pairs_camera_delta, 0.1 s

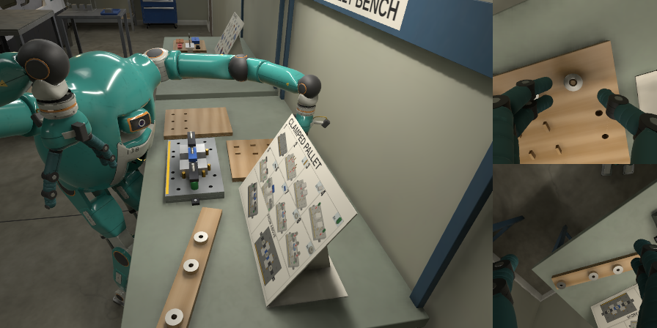R -333 30 652, -3 83 56, 40 -50 76, 126, tips 0 -75 146, 12 74 147, -12 74 147. L 185 -46 1124, -4 82 57, -21 55 -81, 51, tips 0 35 146, 12 -33 147, -12 -33 147. Base. Camera 663, 3 -83 -56

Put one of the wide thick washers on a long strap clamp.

R: position x=+0 y=+0 z=+0 index index_x=+0 index_y=+0 index_z=+0 middle middle_x=+0 middle_y=+0 middle_z=+0 | L: position x=-2 y=+9 z=+6 rotation rx=+0.0 ry=+0.1 rz=+0.0 grip=-9 thumb thumb_x=+0 thumb_y=-5 thumb_z=+0 index index_x=+0 index_y=+6 index_z=+0 middle middle_x=+0 middle_y=+6 middle_z=+0 | base forward=+0 left=+0 turn_left=+0.0
